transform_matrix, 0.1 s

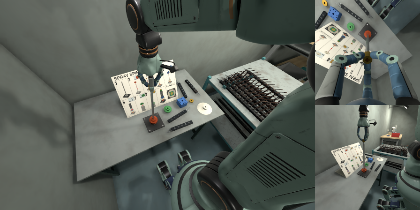R 363 64 373, 0 -1 -100, -20 98 -1, 18, tips 0 -16 146, 14 8 146, -17 10 146. Base. Camera 42 181 729, 51 -23 -83, -41 -91 0
matrix: -0.980 -0.199 0.001 0.363 -0.199 0.980 -0.012 0.064 0.002 -0.012 -1.000 0.373; gripper: 0.018; thumb: 0.000 -0.016 0.146; index: 0.014 0.008 0.146; middle: -0.017 0.010 0.146
base: 0.000 0.000 0.000

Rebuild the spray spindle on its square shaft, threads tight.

matrix: -0.980 -0.198 0.001 0.363 -0.198 0.980 -0.012 0.064 0.002 -0.012 -1.000 0.367; gripper: 0.003; thumb: 0.000 -0.005 0.141; index: -0.002 0.000 0.138; middle: 0.000 0.001 0.137
